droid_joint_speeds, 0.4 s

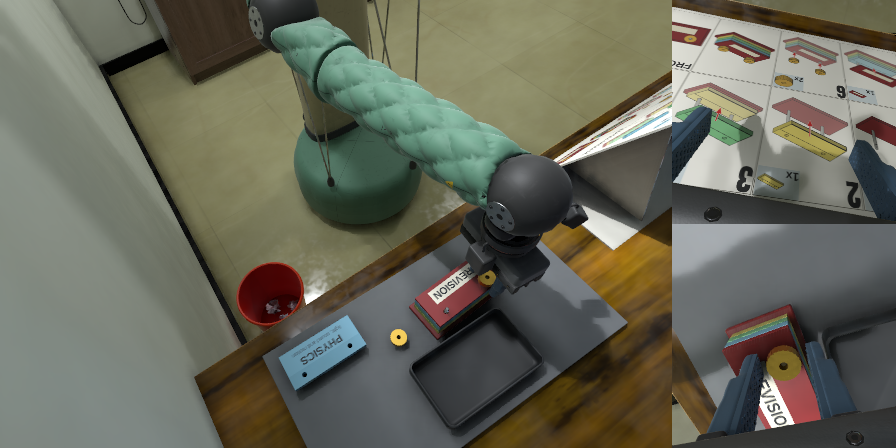R joints 30 9 -11 68 13 -95 100, 874 -263 69, 0 1 -100, 100 -6 0, 35. L joints 47 35 -55 93 55 -97 45, 806 195 245, 0 0 -100, 0 100 0, 110. Torso joints 930. Base. Camera 1020 -542 654, -51 20 -84, 50 86 -10

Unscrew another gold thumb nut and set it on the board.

[-0.02, -0.25, 0.39, -0.01, -0.43, -0.04, 1.41, 0.68, 0.00, 0.00, 0.00, 0.00, 0.00, 0.00, 0.00, 0.00, 0.000, 0.000, 0.000, 0.000]
